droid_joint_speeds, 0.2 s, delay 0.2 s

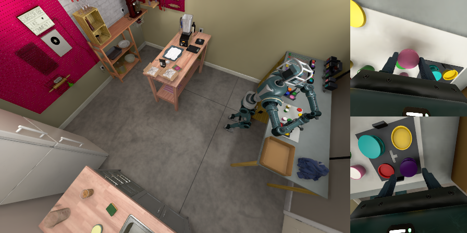R joints 93 71 -99 126 -93 84 -125, 359 -284 90, 0 0 -100, 0 -100 0, 69. L joints 94 -9 -106 55 104 -78 63, 504 -94 72, -1 -1 -100, 1 -100 1, 54. Torso joints 398. Base. Camera -513 -1286 1476, -23 35 -91, 87 48 -4

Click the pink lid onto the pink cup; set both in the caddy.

[0.00, 0.00, 0.00, 0.00, 0.00, 0.00, 0.00, 0.38, 0.18, 0.07, -0.05, 0.76, 0.02, 0.16, 0.65, 0.60, 0.001, 0.000, 0.000, 0.00]
